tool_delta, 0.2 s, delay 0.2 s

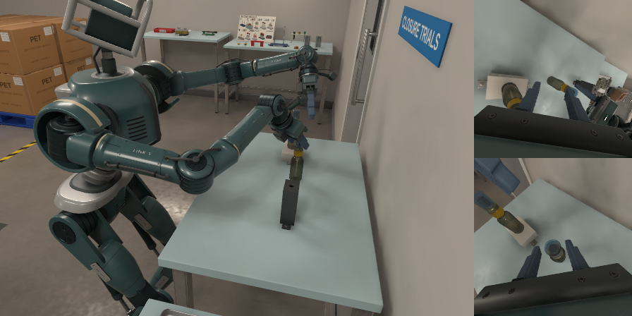R 207 465 982, 51 74 43, 64 0 -77, 48. L 266 413 1101, 6 83 -56, -19 -54 -82, 49. Base. Camera 1456, 1 47 88, 100 -2 0

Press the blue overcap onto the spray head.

R504500479 L500500500 B500500500
